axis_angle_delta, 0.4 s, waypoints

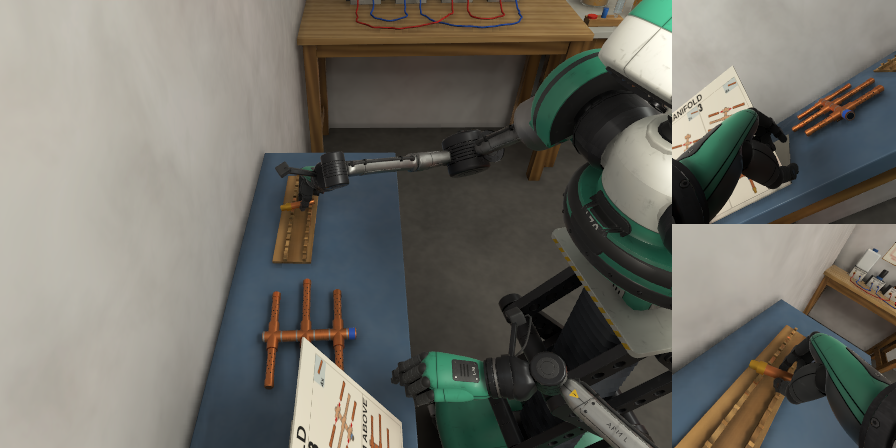R 548 -416 62, 28 -6 -96, 1 -100 6, 2, tips 15 36 124, 15 61 125, 7 44 67, -9 40 59, -21 40 54. L 413 95 76, 51 -21 -83, -82 16 -55, 22, tips 15 -21 124, 15 -72 125, 6 -44 75, -10 -40 66, -21 -39 59. Base. Camera 570 479 837, -8 -72 -69, -99 14 -3

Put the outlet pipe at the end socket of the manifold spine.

right position: -1.8 5.4 1.4; rotation: -0.23 0.10 0.97 29.5; gripper: 0.0; thumb: 0.1 1.3 -0.5; index: 0.2 -1.3 -0.5; middle: 0.0 0.1 -0.4; ring: -0.1 0.2 -0.4; little: 0.0 0.1 -0.2
left position: 0.0 0.0 0.0; gripper: 2.2; thumb: 0.0 0.0 0.0; index: 0.1 0.1 0.0; middle: 0.0 0.1 0.0; ring: 0.0 0.0 0.0; little: 0.0 0.1 0.0
base: 0.0 0.0 0.0
